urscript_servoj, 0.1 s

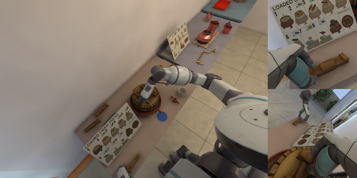R joints 61 40 -44 116 80 -77 -49, 578 -54 221, 18 5 -98, -21 98 2, 24, tips 21 36 152, 30 80 154, 5 80 154. L joints 76 95 -125 137 -27 -42 121, 289 373 33, 3 -20 -98, -99 -17 1, 24, tips 22 -37 152, 30 -81 154, 6 -81 154. Torso joints 492. Base. Camera 244 264 1104, 44 -30 -85, -64 -77 -6
servoj([1.0648, 0.7005, -0.7760, 2.0303, 1.3939, -1.3521, -0.8521]) # right
rq_move(204) # right
set_thumb([0.021, 0.036, 0.152]) # right
set_index([0.030, 0.080, 0.154]) # right
set_middle([0.005, 0.080, 0.154]) # right
servoj([1.3311, 1.6601, -2.1782, 2.3902, -0.4730, -0.7268, 2.1190]) # left
rq_move(204) # left
set_thumb([0.022, -0.037, 0.152]) # left
set_index([0.030, -0.081, 0.154]) # left
set_middle([0.006, -0.081, 0.154]) # left
set_torso([0.492])
set_base([0.000, 0.000, 0.0000])

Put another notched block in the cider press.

servoj([1.0639, 0.6994, -0.7790, 2.0258, 1.3918, -1.3529, -0.8548]) # right
set_thumb([0.021, 0.035, 0.152]) # right
set_index([0.028, 0.081, 0.154]) # right
set_middle([0.005, 0.081, 0.154]) # right
servoj([1.3381, 1.6822, -2.1026, 2.4317, -0.3197, -0.6922, 1.9628]) # left
rq_move(236) # left
set_thumb([0.025, -0.066, 0.141]) # left
set_index([0.029, -0.060, 0.147]) # left
set_middle([0.006, -0.069, 0.150]) # left
